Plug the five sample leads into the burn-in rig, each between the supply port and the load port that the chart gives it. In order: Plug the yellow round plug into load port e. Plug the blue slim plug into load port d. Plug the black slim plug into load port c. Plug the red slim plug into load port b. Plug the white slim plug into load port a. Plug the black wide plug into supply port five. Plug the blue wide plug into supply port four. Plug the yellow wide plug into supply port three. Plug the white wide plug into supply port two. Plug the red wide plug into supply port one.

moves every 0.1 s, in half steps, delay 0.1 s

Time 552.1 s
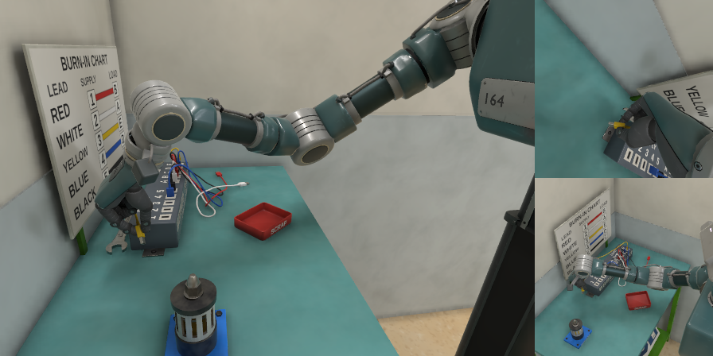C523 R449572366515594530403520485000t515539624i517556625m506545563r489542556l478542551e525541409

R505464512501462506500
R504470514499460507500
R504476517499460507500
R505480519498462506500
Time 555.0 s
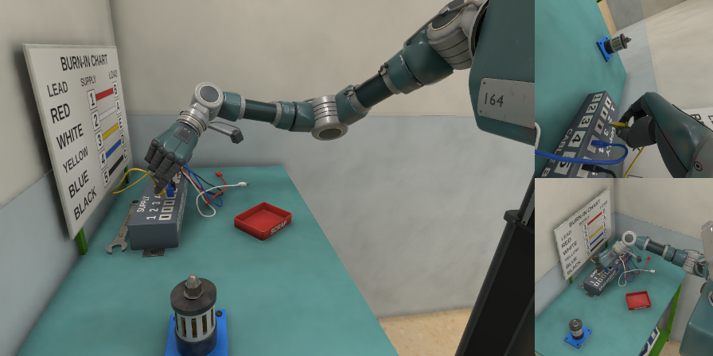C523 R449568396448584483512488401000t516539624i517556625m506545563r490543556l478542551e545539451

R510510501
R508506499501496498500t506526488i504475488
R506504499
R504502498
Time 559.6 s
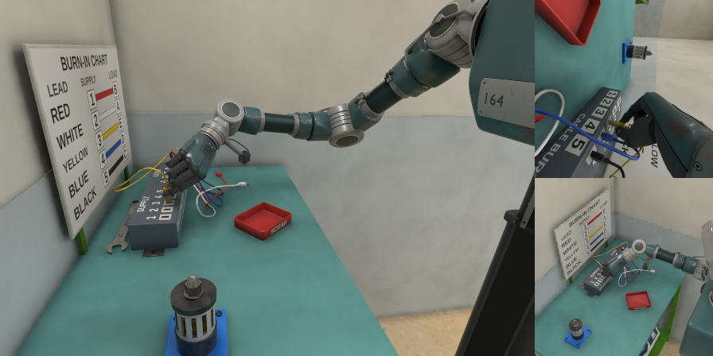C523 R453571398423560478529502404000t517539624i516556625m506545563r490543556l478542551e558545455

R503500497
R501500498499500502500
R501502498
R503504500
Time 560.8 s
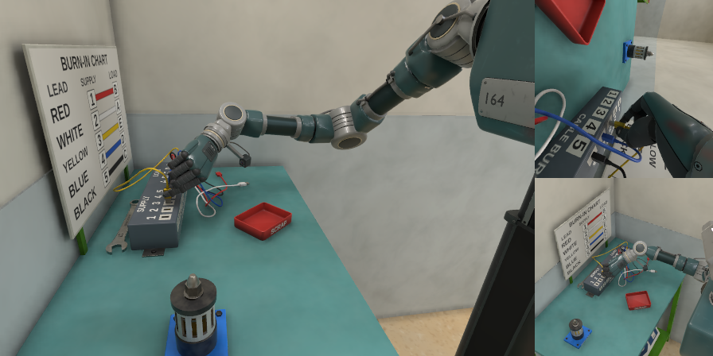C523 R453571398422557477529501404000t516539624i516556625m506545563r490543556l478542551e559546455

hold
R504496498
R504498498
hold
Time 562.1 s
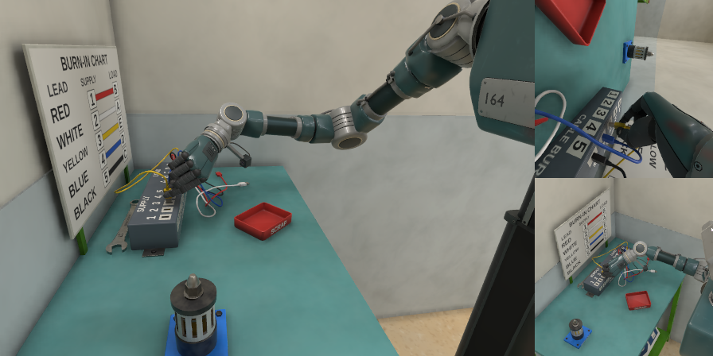C523 R453571398422557477529501404000t514539624i516556625m506545563r490543556l478542551e559546455

R503498497
R501496498
R503494500
hold
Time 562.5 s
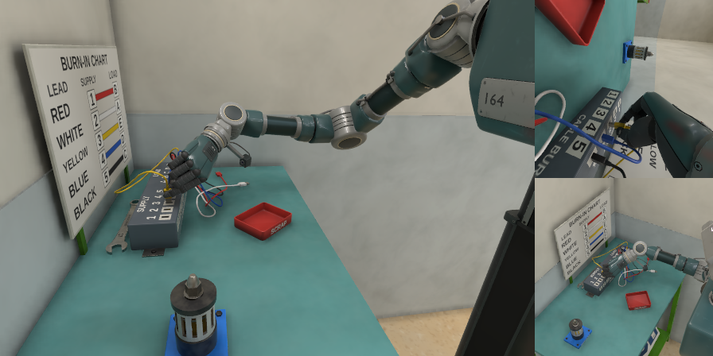C523 R453571398422558477529501404000t514539624i516556625m506545563r490543556l478542551e559546455

hold
hold
R501496498495502496500
R501496498491506492500
R501496498489508491500e499498502
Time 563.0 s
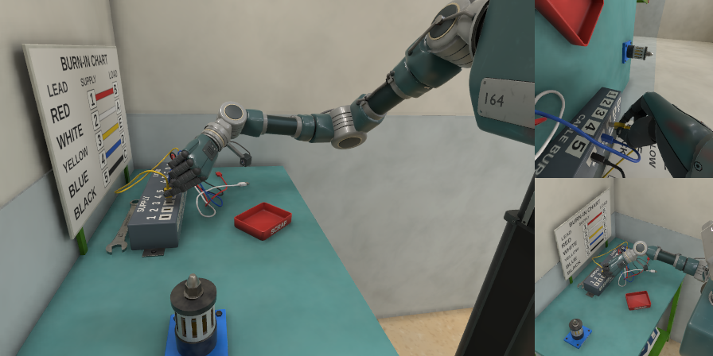C523 R453571398422558477529500404000t514539624i516556625m506545563r490543556l478542551e559546455

R501500498489508491500t505525489
R503500500492506494500
hold
hold
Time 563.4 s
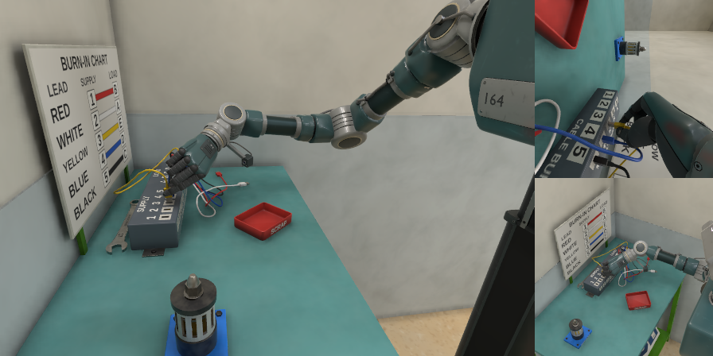C523 R453571398425561476524492403000t515539624i516556625m506545563r490543556l478542551e559546455

hold
R501498498
R500498497
R501500496
R503502497
hold
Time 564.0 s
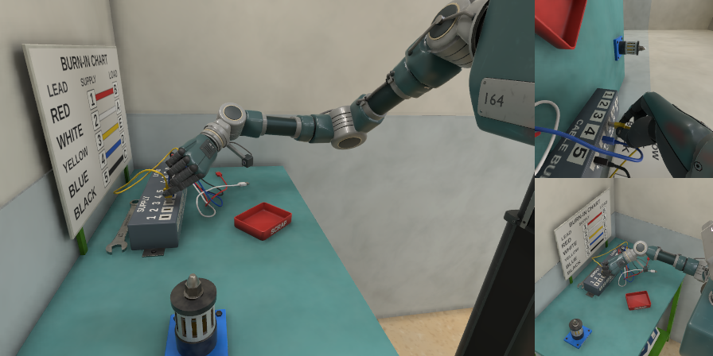C523 R453571398425561476523491403000t515539624i516556625m506545563r490543556l478542551e559546455

R503502500
hold
R501502498
hold
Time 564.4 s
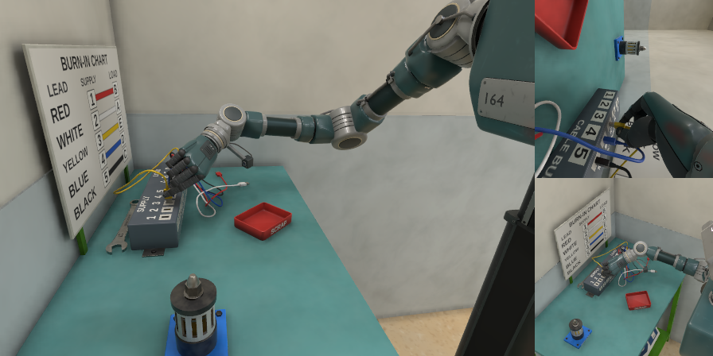C523 R453571398425561476523491403000t515539624i516556625m506545563r490543556l478542551e559546455

hold
R504502498
hold
hold
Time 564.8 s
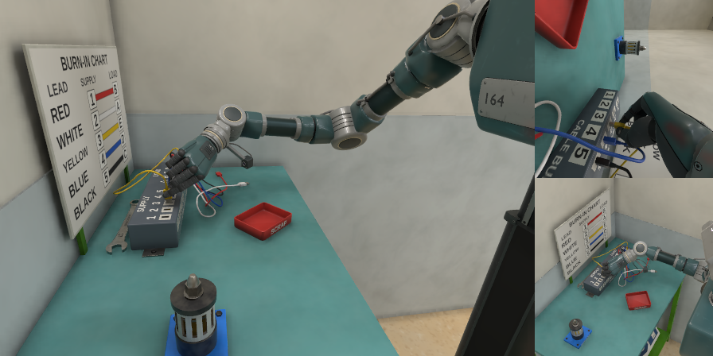C523 R453572398425561476523491403000t515539624i516556625m506545563r490543556l478542551e559546455

hold
Rt506529486i506471484
R504502498t506532484i507469482
R504504498t506533483i507468481
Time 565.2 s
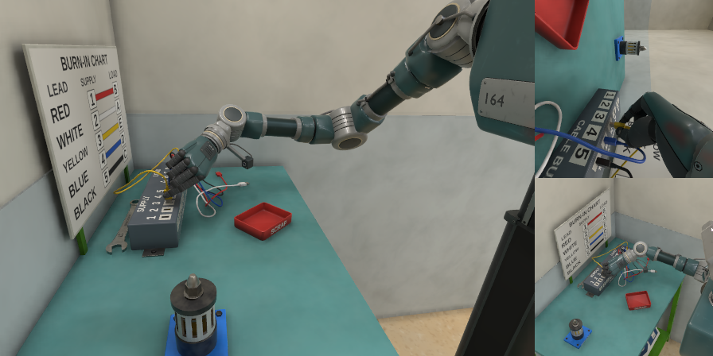C523 R453572398425561476523491403000t515539624i516555625m506545563r490543556l478542551e559546455

R504506498
R503506500
R504508501t507532483
hold
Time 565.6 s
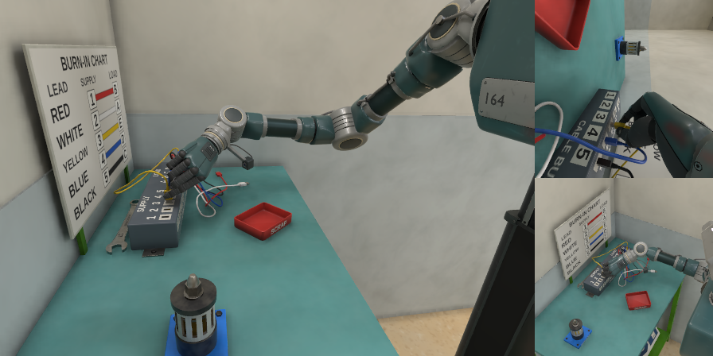C523 R453572398424561476523491403000t515540624i516556625m506545563r490543556l478542551e560546454

R504508498
hold
R504506498
hold
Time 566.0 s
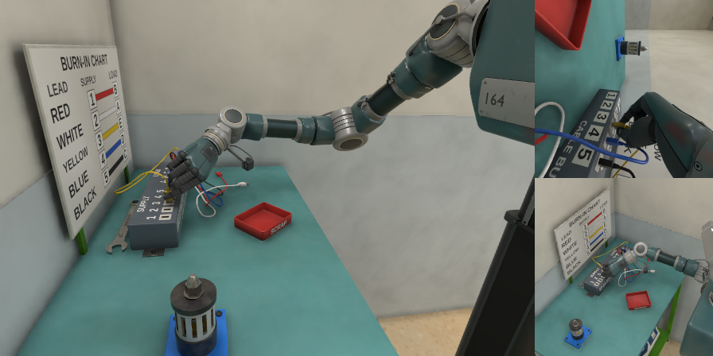C523 R453573398424561476523491403000t515540624i516556625m506545563r490543556l478542551e560547454

hold
R504508498t508537478i508463476
R506510499t509538477i509462475
R506510499
R506512499i509462474
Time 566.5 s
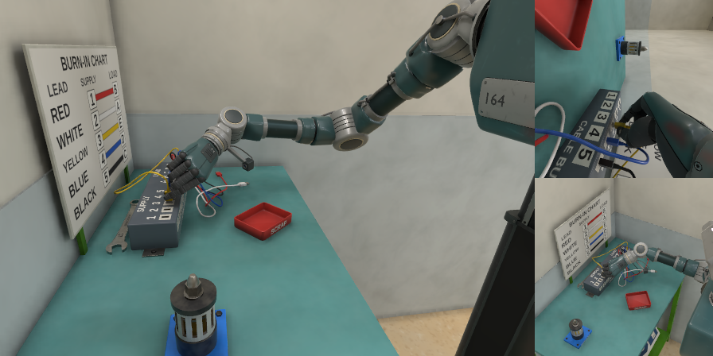C523 R453573398424561476523491403000t514540623i516556625m506545563r490543556l478542551e560547454

R506514499i509461474
R506514499t509537478
R506516499
R506518499
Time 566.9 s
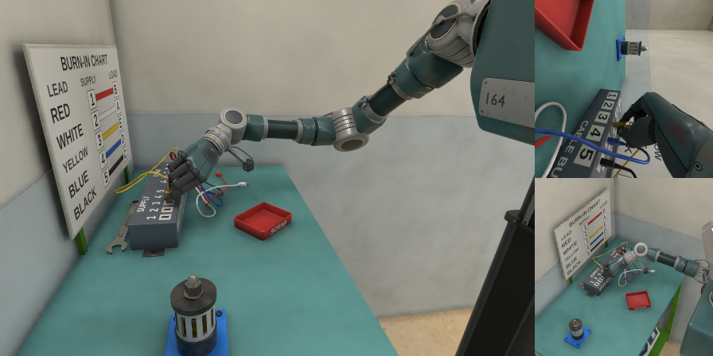C523 R453573398424561476523491403000t514541623i516556625m506545563r490543556l478542551e560547454

hold
R506516499503500497500
hold
hold
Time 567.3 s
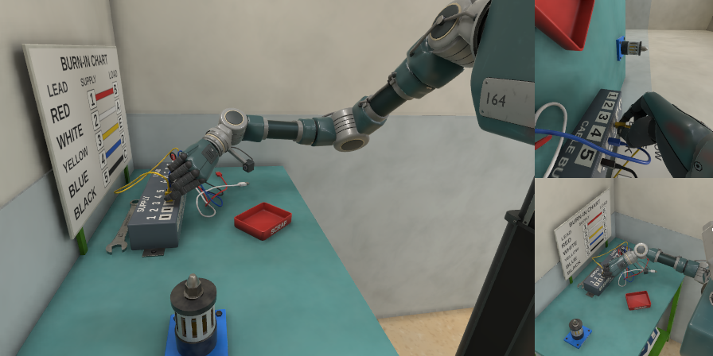C523 R453573398424560476523491403000t514541623i516557625m506545563r490543556l478542551e560547454

R506518499
Ri510460473
R504520501t511537477
R506522502
hold
R506518499
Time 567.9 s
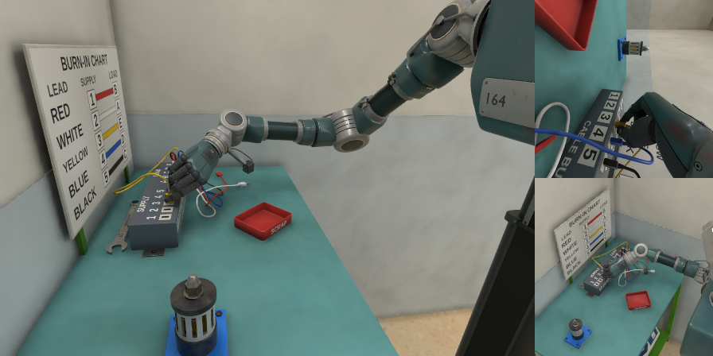C523 R453574398424561476523491403000t515541623i516557625m506545563r490543556l478542551e560547454

hold
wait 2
R506510499t510533481i509462477
R504506498t509531483i508465479
R501500498t509529485i508466481
